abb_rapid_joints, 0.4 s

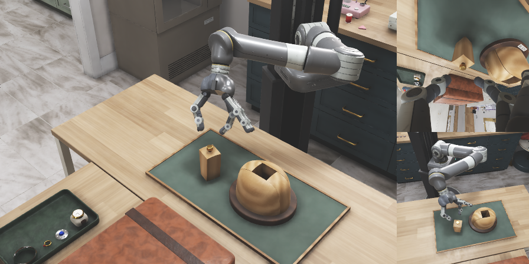R joints 8 76 -103 112 69 116 147, 381 -527 202, 48 -32 -82, 56 83 0, 52, tips 0 -39 176, 30 124 157, 0 36 178, -30 124 157. Torso joints 764. Base. Camera 1592 -913 1198, -75 21 -62, 29 96 -3
MoveAbsJ [7.8,75.8,-102.9,111.7,68.6,115.5,147.0], vmax, fine, tool0;
g_MoveTo 51.6;
Set_thumb [0.0,-38.9,175.8];
Set_index [30.3,123.9,157.4];
Set_middle [0.0,36.1,177.8];
Set_ring [-30.3,124.2,157.1];
Set_torso [764.3];
Set_base [0.0,0.0,0.0];

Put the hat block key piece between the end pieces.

MoveAbsJ [7.8,76.8,-102.8,111.7,69.6,115.6,147.2], vmax, fine, tool0;
g_MoveTo 50.9;
Set_thumb [0.0,-36.9,176.0];
Set_index [30.3,124.4,157.5];
Set_middle [0.0,34.7,177.8];
Set_ring [-30.3,124.5,157.4];
Set_torso [763.3];
Set_base [0.1,0.0,0.0];
